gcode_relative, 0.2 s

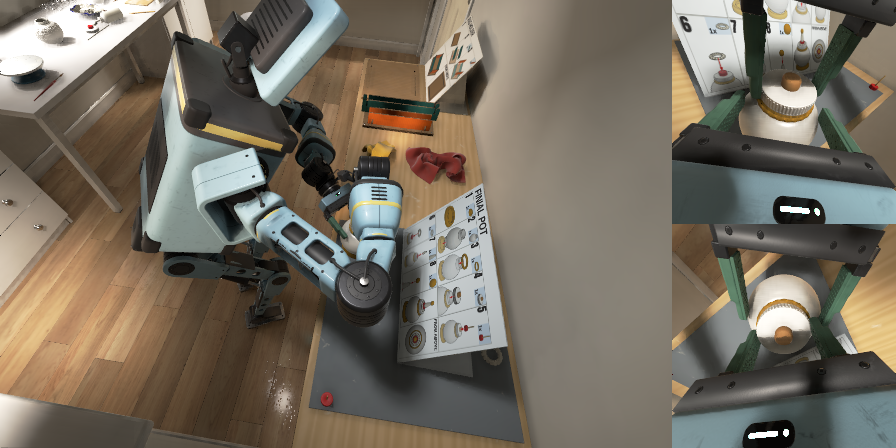R 366 -284 128, 0 -1 -100, 78 63 0, 68. L 359 -266 101, 32 -89 -31, -94 -34 0, 102. Base. Camera 68 -738 853, 25 53 -81, 93 -36 5

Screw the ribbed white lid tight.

T1 G91 G1 X-0.3 Y-0.2 Z-0.3 A0.0 B0.0 C-8.8 S58.3
T2 G91 G1 X0.0 Y0.0 Z0.0 A0.0 B0.0 C0.0 S97.8
